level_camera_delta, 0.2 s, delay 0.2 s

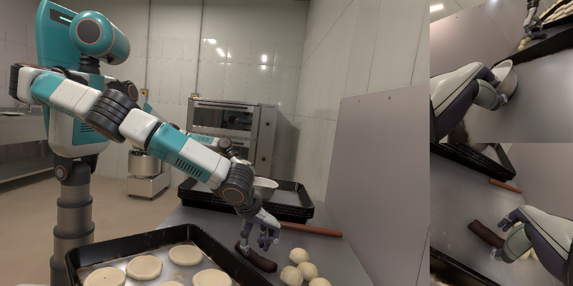R 142 359 648, 0 100 1, 81 0 59, 49, tips 15 15 122, 24 80 123, 6 78 123, -9 32 79, -18 32 70. L 159 325 1121, 23 92 -33, -53 40 75, 0, tips 15 -40 122, 21 -57 122, 4 -52 122, -13 -53 119, -28 -65 108. Camera 399, 1 14 99, 100 -9 0

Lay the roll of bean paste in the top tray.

R499525501500500500473t500511500i500482500m500483500r500500499l500500501 L498499501500500499503t500502499i500496500m499497499r499498500l500497499
